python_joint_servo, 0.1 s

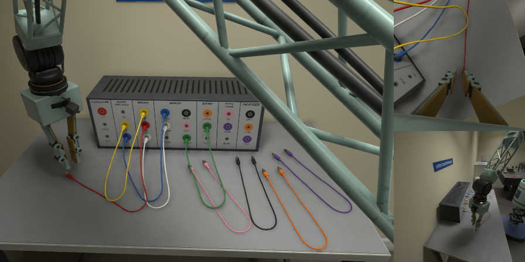R joints -46 56 84 0 37 -8, 661 663 70, 3 4 -100, -81 59 0, 22. Torso joints 236. Base. Camera -8 254 619, 84 2 -55, 3 -100 0
arm.servo_j([-0.808, 0.978, 1.470, 0.009, 0.648, -0.144])
arm.gripper.move(0.022)
torso.move(0.236)
base.move(0.000, 0.000, 0.000)

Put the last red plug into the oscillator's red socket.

arm.servo_j([-0.822, 0.997, 1.469, 0.022, 0.625, -0.180])
